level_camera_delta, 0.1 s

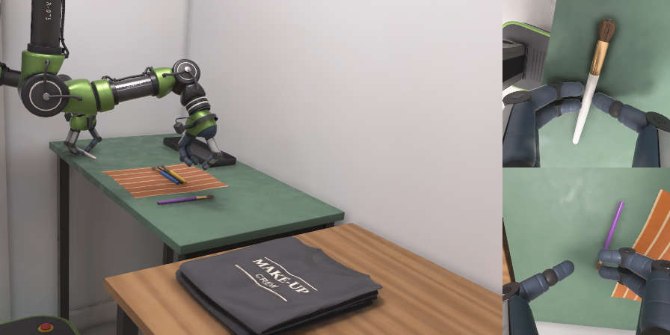R -98 421 1373, 0 100 0, -79 0 62, 28, tips 0 -23 129, 12 22 131, -12 22 131. L -513 534 1775, 0 100 1, 62 -1 78, 11, tips 0 15 128, 12 -12 130, -12 -12 131. Base. Camera 534, 3 28 96, 100 -10 0

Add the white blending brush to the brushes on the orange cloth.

R500500500500500500501t500500500i500500500m500500500 L498503499499500501498t500502501i500505500m500499500 B500500500
